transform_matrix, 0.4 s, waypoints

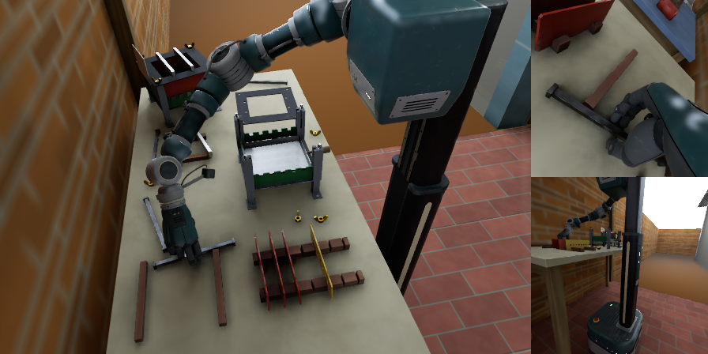R 515 57 814, -1 0 -100, -16 99 0, 21, tips 15 28 124, 24 65 125, 6 65 125, -10 41 66, -22 39 59. Base. Camera 402 653 1594, -10 -72 -68, -98 18 -4
matrix: -0.987 -0.163 -0.007 0.515 -0.163 0.987 0.001 0.057 0.007 0.002 -1.000 0.814; gripper: 0.021; thumb: 0.015 0.028 0.124; index: 0.024 0.065 0.125; middle: 0.006 0.065 0.125; ring: -0.010 0.041 0.066; little: -0.022 0.039 0.059
base: 0.000 0.000 0.000

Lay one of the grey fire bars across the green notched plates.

matrix: -0.987 -0.161 -0.009 0.515 -0.161 0.987 0.009 0.057 0.007 0.010 -1.000 0.814; gripper: 0.009; thumb: 0.015 0.034 0.124; index: 0.024 0.057 0.125; middle: 0.006 0.057 0.125; little: -0.021 0.040 0.058
base: 0.000 0.000 -0.001
